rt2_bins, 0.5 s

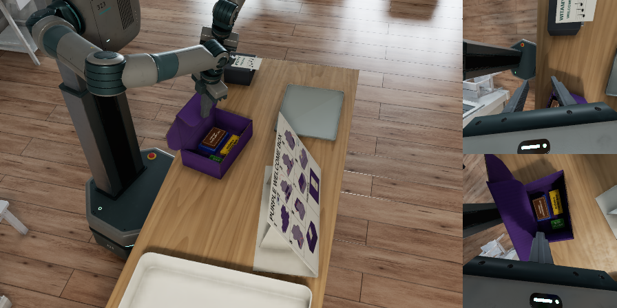R 540 -82 207, -21 -2 -98, 92 -34 -19, 0. L 421 139 201, -26 -2 -97, 85 47 -24, 60. Base. Camera 1326 -1055 1345, -39 55 -73, 84 54 -4

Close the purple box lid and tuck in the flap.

0 105 79 177 128 132 128 254 128 129 128 128 128 128 136 128 128 128
